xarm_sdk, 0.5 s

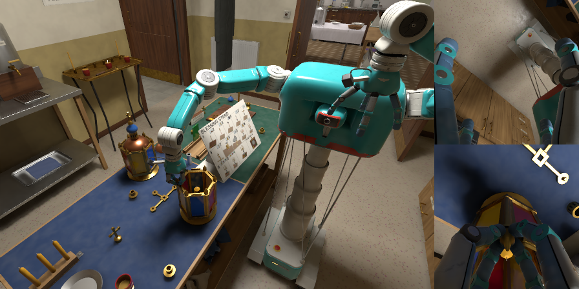R 554 -456 993, 0 -1 -100, -98 18 0, 9, tips 0 -11 123, 12 0 123, 0 11 122, -10 0 122. L 413 67 1359, 0 0 -100, 0 -100 0, 126, tips 0 73 123, 73 0 123, 0 -73 123, -73 0 123. Base. Camera 1017 -3 1645, -69 -40 -60, -50 87 -1
right.set_servo_cartesian([554.3, -455.9, 992.7, -180.0, -0.3, -100.2])
right.set_gripper_position(59)
right.move_thumb(0.0, -10.9, 122.5)
right.move_index(12.2, 0.0, 122.9)
right.move_middle(0.0, 11.2, 122.0)
right.move_ring(-9.9, 0.0, 122.2)
left.set_servo_cartesian([412.8, 67.3, 1359.1, 179.9, 0.1, 0.0])
left.set_gripper_position(850)
left.move_thumb(0.0, 72.7, 123.1)
left.move_index(72.8, 0.0, 123.1)
left.move_middle(0.0, -72.8, 123.1)
left.move_ring(-72.8, 0.0, 123.1)
base.move(0.0, 0.0, 0.0)

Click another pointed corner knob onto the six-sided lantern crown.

right.set_servo_cartesian([554.4, -456.2, 998.4, -180.2, -0.3, -100.2])
right.set_gripper_position(0)
right.move_thumb(0.0, 1.0, 116.6)
right.move_index(-6.9, 0.0, 111.9)
right.move_middle(1.0, -4.8, 113.0)
right.move_ring(5.9, 0.0, 113.3)
left.set_servo_cartesian([414.2, 66.5, 1358.9, 179.9, 0.1, 0.0])
